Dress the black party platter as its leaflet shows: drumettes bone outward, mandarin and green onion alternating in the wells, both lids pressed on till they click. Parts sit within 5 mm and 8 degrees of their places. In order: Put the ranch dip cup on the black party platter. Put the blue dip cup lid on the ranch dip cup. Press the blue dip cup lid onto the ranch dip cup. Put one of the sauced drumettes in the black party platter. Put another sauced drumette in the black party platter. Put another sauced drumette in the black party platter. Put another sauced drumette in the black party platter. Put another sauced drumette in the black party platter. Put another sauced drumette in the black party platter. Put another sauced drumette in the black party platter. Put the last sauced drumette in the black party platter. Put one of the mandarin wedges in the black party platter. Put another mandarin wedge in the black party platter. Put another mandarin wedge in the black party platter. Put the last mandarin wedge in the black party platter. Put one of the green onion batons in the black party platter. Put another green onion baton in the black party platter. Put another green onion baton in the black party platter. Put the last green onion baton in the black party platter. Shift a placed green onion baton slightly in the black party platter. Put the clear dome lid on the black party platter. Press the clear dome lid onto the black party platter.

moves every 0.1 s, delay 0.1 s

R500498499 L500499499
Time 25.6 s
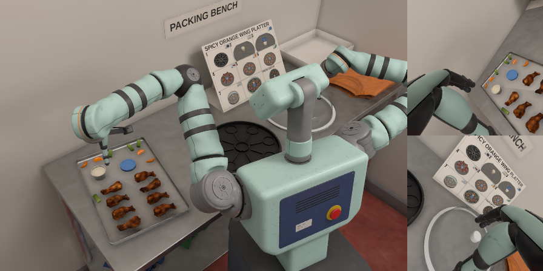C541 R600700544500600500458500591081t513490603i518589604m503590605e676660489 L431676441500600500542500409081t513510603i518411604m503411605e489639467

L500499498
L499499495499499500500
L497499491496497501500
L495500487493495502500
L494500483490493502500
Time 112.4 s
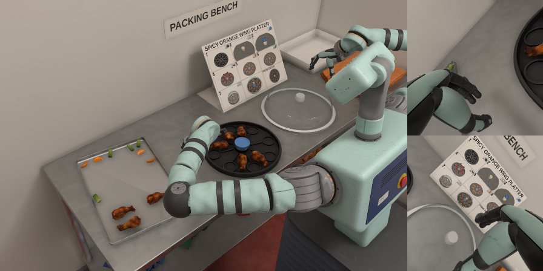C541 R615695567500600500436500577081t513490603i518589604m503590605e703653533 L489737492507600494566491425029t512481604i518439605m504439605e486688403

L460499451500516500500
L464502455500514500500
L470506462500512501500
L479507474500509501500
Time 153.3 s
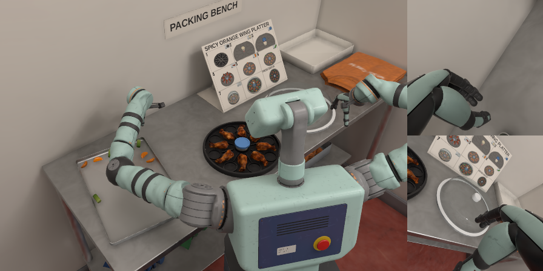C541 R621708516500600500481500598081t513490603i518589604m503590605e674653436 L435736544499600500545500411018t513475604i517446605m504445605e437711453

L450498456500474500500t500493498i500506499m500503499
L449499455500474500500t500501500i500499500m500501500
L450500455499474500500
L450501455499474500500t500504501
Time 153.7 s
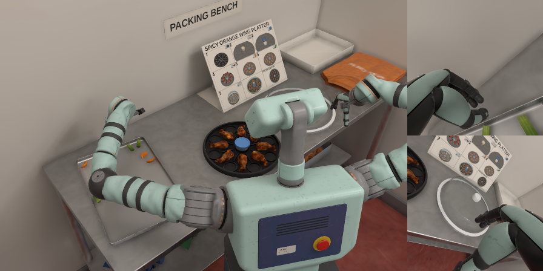C541 R621708516500600500481500598081t513490603i518589604m503590605e674653436 L413736525500600501576501435012t513472604i517449605m504447605e428707437

L453505458500476500500
L459510462500478500500
L468511471499483500500
L480508481499489500500
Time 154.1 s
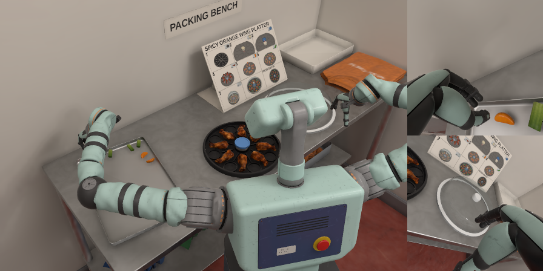C541 R621708516500600500481500598081t513490603i518589604m503590605e674653437 L393740508500600501594500465016t513475604i517446605m504447605e424703425

L490504490
L497500496500498500500
hold
hold
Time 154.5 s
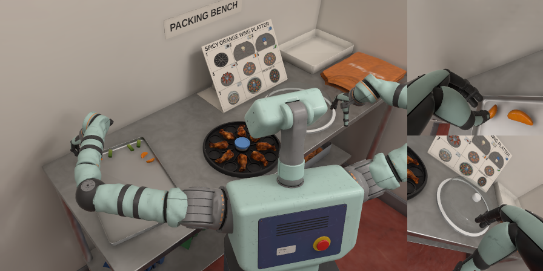C541 R621708516500600500481500598081t513490603i518589604m503590605e674653437 L389742504500600500596500472016t513475604i517446605m504447605e423702423

L501500499
L500505497
L499511495
L499514495500499500500
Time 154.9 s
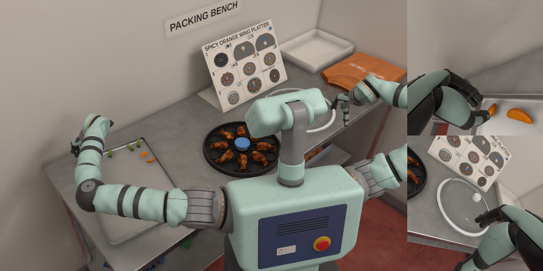C541 R621708516500600500481500598081t513490603i518589604m503590605e674653437 L389743504500600500596500472016t513475604i517446605m504447605e423703423

L500514496
L500511498
L501508499
L503503498
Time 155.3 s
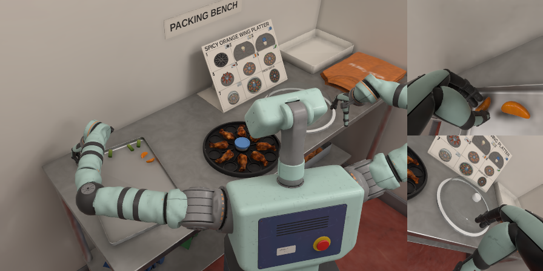C541 R621708516500600500481500598081t513490603i518589604m503590605e674653437 L389750503500600500596500472016t513475604i517446605m504447605e423705421

L506499498
L509498497
L511498496
L509498496
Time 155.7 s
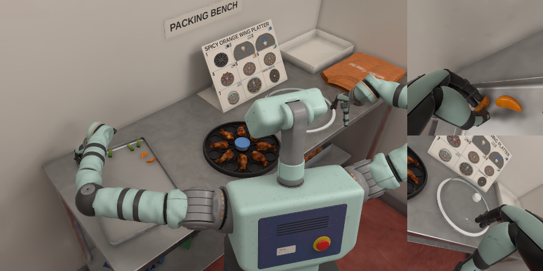C541 R621708516500600500481500598081t513490603i518589604m503590605e674653437 L392751502500600500596500472016t513475604i517446605m504447605e423705421

L507497497
L503495498
L500491499
L501484500
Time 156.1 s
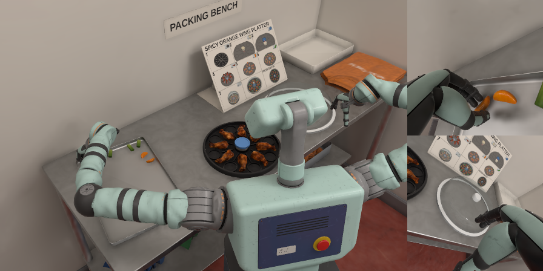C541 R621708516500600500481500598081t513490603i518589604m503590605e674653437 L394750501500600500596500472016t513475604i517446605m504447605e423704419

L502481499
L501487498
hold
hold
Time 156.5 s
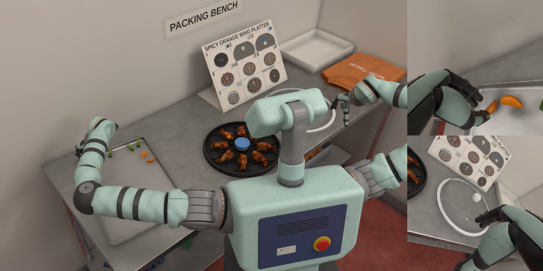C541 R621708516500600500481500598081t513490603i518589604m503590605e674653437 L394744501500600500596500472016t513475604i517446605m504447605e422701419

R501499499
L501497499
L501493499
L501490499500501501500
L502490500500504501500
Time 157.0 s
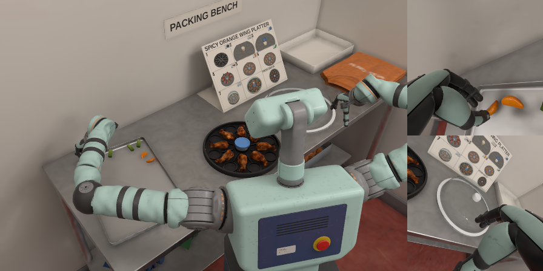C541 R621708516500600500481500598081t513490603i518589604m503590605e674653437 L394743501500600500596500472016t513475604i517446605m504447605e422701419

L502491502500508500500
L504494504500516500500
L506497506500525500500
L507499508500533500500
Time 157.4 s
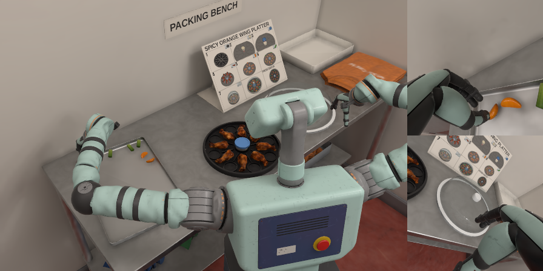C541 R621708516500600500481500598081t513490603i518589604m503590605e674653437 L395741503499600500589500454016t513475604i517446605m504447605e422699418

L508499509500538500500
L508498509501536500500
L506498507501530499500
L505500505500521499500
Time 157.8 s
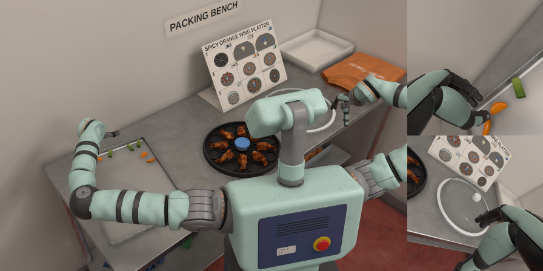C541 R621708516500600500481500598081t513490603i518589604m503590605e674653437 L398741507499600500554500416016t513475604i517446605m504447605e422699414

L503501503500513500500
L502500501501506500500
L501498499501502500500
hold
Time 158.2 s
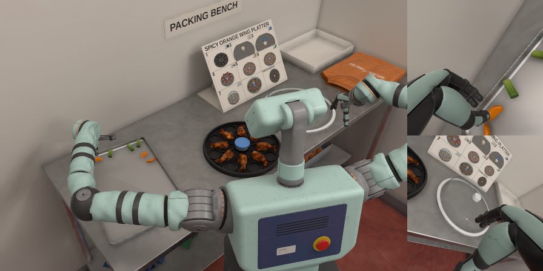C541 R621708516500600500481500598081t513490603i518589604m503590605e674653437 L399741509500600500539500408016t513475604i517446605m504447605e422702414

hold
L501505499
L501512499
L501515498
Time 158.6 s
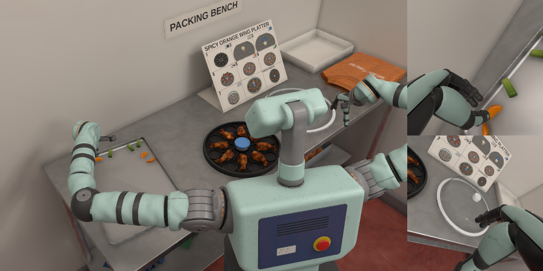C541 R621708516500600500481500598081t513490603i518589604m503590605e674653437 L399742509500600500538500408016t513475604i517446605m504447605e422702414

L501515498
L501511499
L501507499
L502503497
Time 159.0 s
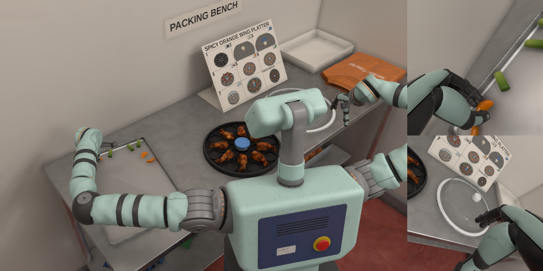C541 R621708516500600500481500598081t513490603i518589604m503590605e674653437 L399750508500600500538500408016t513475604i517446605m504447605e422705414

L503500494
L504498491
L505497488
L505498486
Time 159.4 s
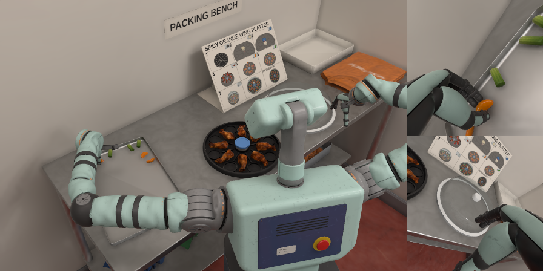C541 R621708516500600500481500598081t513490603i518589604m503590605e674653437 L400750506500600501538501408016t513475604i517446605m504447605e422704412

L505498487
L505499490
L504498493
L502494497
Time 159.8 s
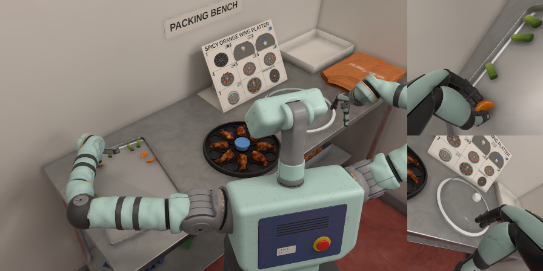C541 R621708516500600500481500598081t513490603i518589604m503590605e674653437 L402750501500600501538501408016t513475604i517446605m504447605e422700407

L500490499
L500484499
L501481498
L501487498
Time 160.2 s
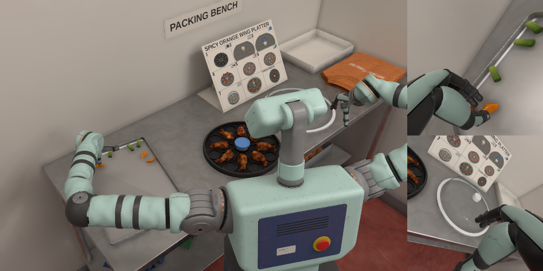C541 R621708516500600500481500598081t513490603i518589604m503590605e674653437 L402746501500600500538500408016t513475604i517446605m504447605e422697406

hold
L501498499
hold
hold
L501495498
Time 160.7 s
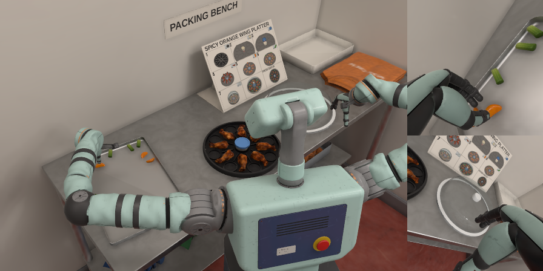C541 R621708516500600500481500598081t513490603i518589604m503590605e674653437 L403744501500600500538500408016t513475604i517446605m504447605e422695406

L500491498
L500490499
L501491499
hold
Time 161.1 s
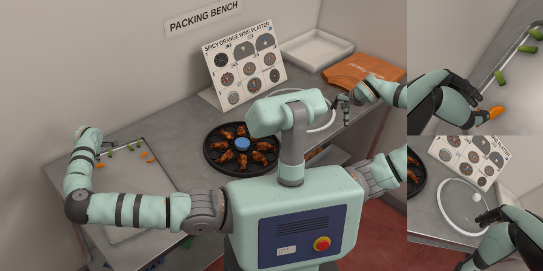C541 R621708516500600500481500598081t513490603i518589604m503590605e674653437 L402741501500600500538500408016t513475604i517446605m504447605e422694406

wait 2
Lt500501500i500499500
Lt500509502i500490502m500506495
Lt500521502i498479502m500516480
Lt500527500i496470499m501515468
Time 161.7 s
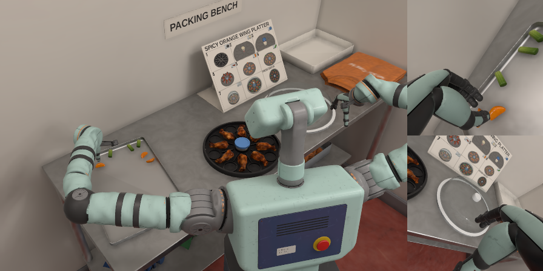C541 R621708516500600500481500598081t513490603i518589604m503590605e674653437 L402741501500600500538500408018t513477605i517444606m504448604e422693406

Lt500527497i496477497m501508467
Lt500518497i498486497m500501478
Li499494498m501501491
Lt500504499m500501495
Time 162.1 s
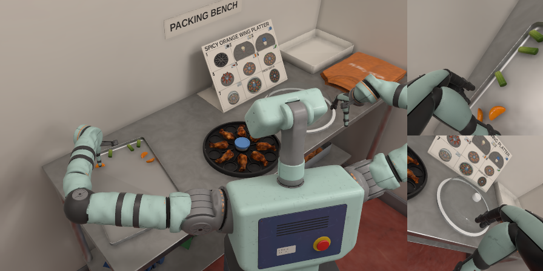C541 R621708516500600500481500598081t513490603i518589604m503590605e674653437 L402741501500600500538500408055t513506604i514416605m505462568e422693406

hold
Lt500501500
L500499499499500500500t500493501i499503501
L499504500497500499500t500489498i499508500
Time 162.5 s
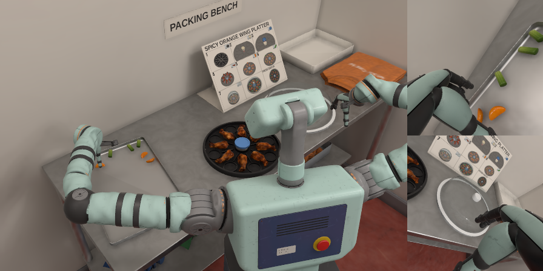C541 R621708516500600500481500598081t513490603i518589604m503590605e674653437 L402741501500600500538500408060t513510603i513411604m505463563e422693406

L499508501495500498500t500488495i499512496
L499507502496501499500t500491494i500512491
L500504501497501500500i501511487
Lt498501492i501510490
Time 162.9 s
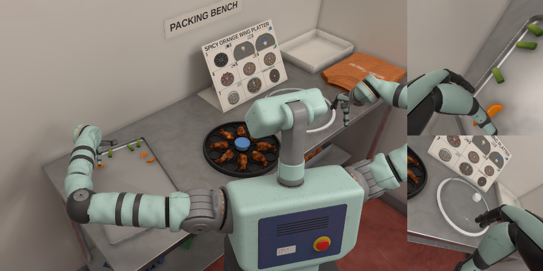C541 R621708516500600500481500598081t513490603i518589604m503590605e674653437 L402743501502600495538495408042t512498602i512423603m505463563e422697409

Li501510495
Li501509499
Lt495508490i500505500
Lt497503488i500505500
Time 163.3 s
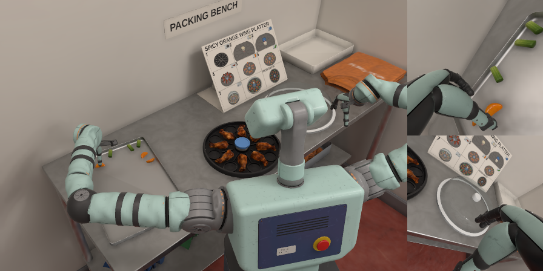C541 R621708516500600500481500598081t513490603i518589604m503590605e674653437 L402744501501600493538493408026t515488607i514436592m505463563e422698410

Lt499494493
Lt500489495
Lt501490497
Lt501495499i500501500
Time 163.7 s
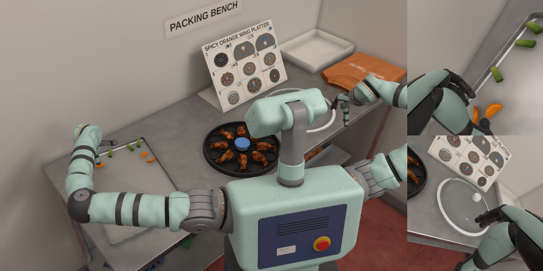C541 R621708516500600500481500598081t513490603i518589604m503590605e674653437 L402744501501600493538493408022t513488592i514442592m505463563e422698410

hold
Lt500498500
Lt500497500
Lt500500499i500502499
Lt500498499i500504499m500500498
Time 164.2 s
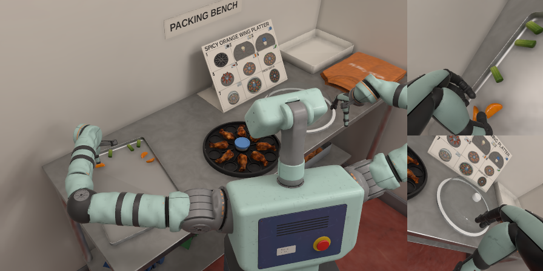C541 R621708516500600500481500598081t513490603i518589604m503590605e674653437 L402744501501600493538493408015t514481591i514442592m505463563e422698410

L501501499t500499500i500501500m501500500
L500508499t500498500i500501500m500500499
L500515499i500498500m500500501
L500518498
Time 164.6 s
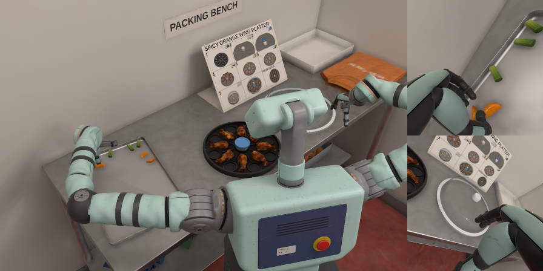C541 R621708516500600500481500598081t513490603i518589604m503590605e674653437 L402746501502600493538493408013t514479590i514444591m505464562e422699410

L501517498
L501513499
L501507499t501496500i500504500
L501502499
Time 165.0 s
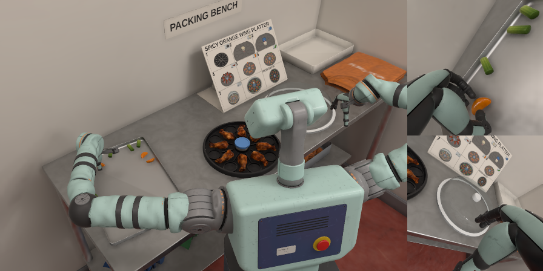C541 R621708516500600500481500598081t513490603i518589604m503590605e674653437 L402753501502600493538493408013t514479590i514443591m505464562e422703410

Lt501496500i501504500
Lt500497500i500504500
Li500504500
Lt500498500i500504500
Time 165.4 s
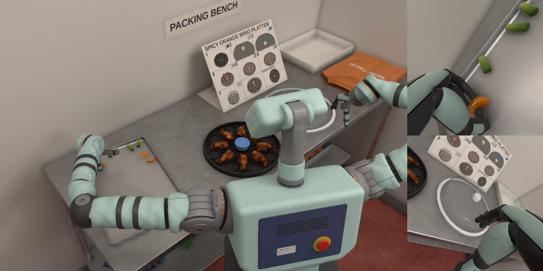C541 R621708516500600500481500598081t513490603i518589604m503590605e674653437 L402755501501600493538493408006t515474590i515447591m505464562e422704410

Lt500498500i500504500
Lt500498500
Lt500501500i500501500
Lt500499499i500502499m500500499
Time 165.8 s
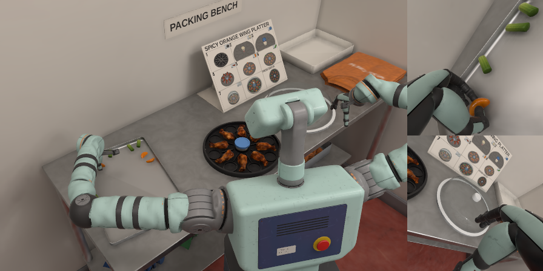C541 R621708516500600500481500598081t513490603i518589604m503590605e674653437 L402755501501600493538493408003t515473591i515451591m505464562e422704410

Lt501497498i501504498m500500497
hold
Lt501494498i501505498m500500497
Lm500500497
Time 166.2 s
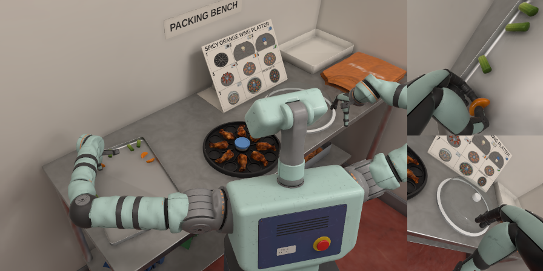C541 R621708516500600500481500598081t513490603i518589604m503590605e674653437 L402755501501600493538493408002t515473590i516452591m505464560e422704410

hold
Lm500500497
hold
L500498499m500500497
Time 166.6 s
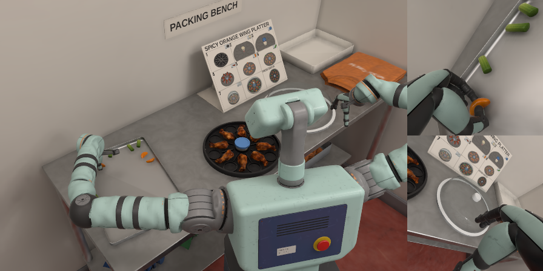C541 R621708516500600500481500598081t513490603i518589604m503590605e674653437 L402755501501600493538493408002t515472590i516453591m505463557e422703410

L500496499
L501493499
L502487499m500499499
L505483501501503500500
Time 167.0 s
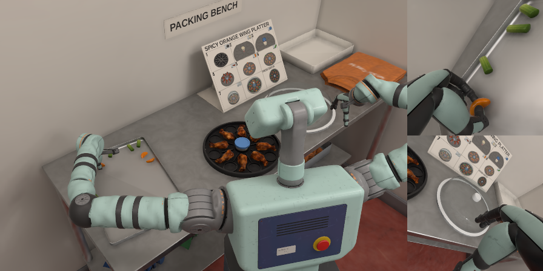C541 R621708516500600500481500598081t513490603i518589604m503590605e674654437 L402754501501600493538493408001t515472590i516453591m505463554e422703410

L514482503500508500500
L525482507500515500500
L539481512500524499500
L550481515500530499500
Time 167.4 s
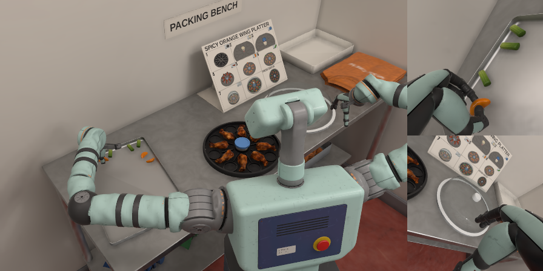C541 R621708516500600500481500598081t513490603i518589604m503590605e674653437 L408747503500600493526493404002t515472590i516453591m505463553e422700410

L557483517500535500500
L561487519499537500500
L563491520499538499500
L563494519500538499500
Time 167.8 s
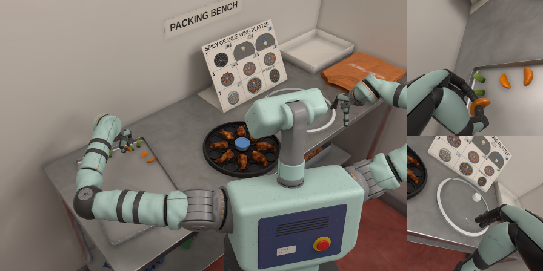C541 R621708516500600500481500598081t513490603i518589604m503590605e674653437 L428741510497600493483493402002t515472590i516453591m505463553e423705420

L563497519500538499500
L563498519500538499500
L562498519500538500500
L562498518500538500500
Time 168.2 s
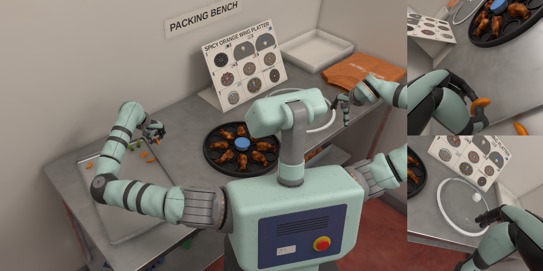C541 R621708516500600500481500598081t513490603i518589604m503590605e674653437 L455739518494600494432492428002t515472590i516453591m505463553e429713439

L562498518500537500500
L561499519500537500500
L561501518500537500500
L558503517500535500500
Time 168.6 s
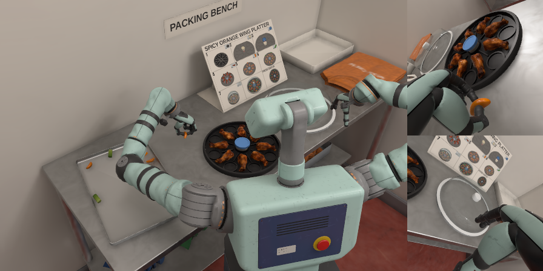C541 R621708516500600500481500598081t513490603i518589604m503590605e674653436 L486739528492600499402491485002t515472590i516453591m505463553e445714462

L551504515501531500500
L541505511501525500500
L527503506501516500500
L514501503501509500500
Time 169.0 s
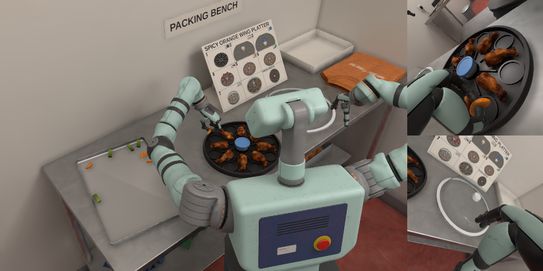C541 R622708516500600500481500598081t513490603i518589604m503590605e674653436 L509742535492600502406492532002t515472590i516453591m505463553e467711478

hold
L500499499
hold
L500498499500500500500
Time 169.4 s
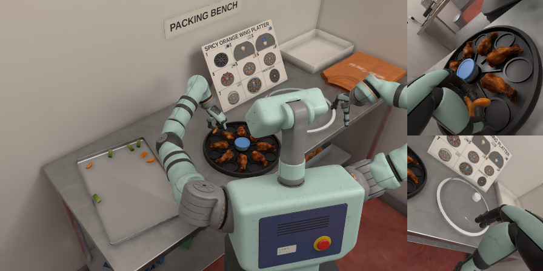C541 R621708516500600500481500598081t513490603i518589604m503590605e674653436 L513743537492600504409491540002t515472590i516453591m505463553e472710480

hold
hold
hold
L498499498
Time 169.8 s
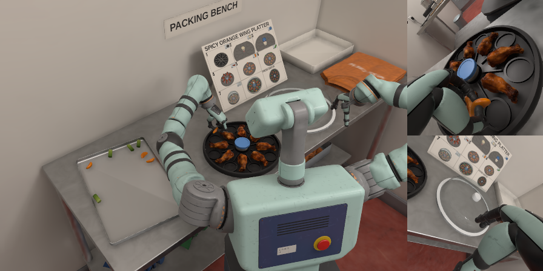C541 R621708516500600500481500598081t513490603i518589604m503590605e674653436 L513743537492600503409491540002t515472590i516453591m505463553e472710480

L497499498
Lt501494497i500504499m500500499
L499498498
L499498498
